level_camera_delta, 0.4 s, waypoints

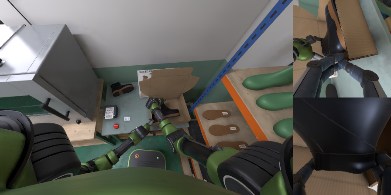R 116 916 498, 5 91 42, -95 17 -26, 102, tips 0 -61 146, 12 62 146, -12 55 149. L 44 891 299, 43 50 75, -25 87 -43, 0, tips 0 0 141, 12 -5 146, -12 -6 146. Base. Camera 1806, 0 85 52, 100 0 0

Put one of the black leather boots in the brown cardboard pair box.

R503533472484498503480t500527502i500472503m500491501 L500502500500500500500t500505502i500500501m500501500 B500500500
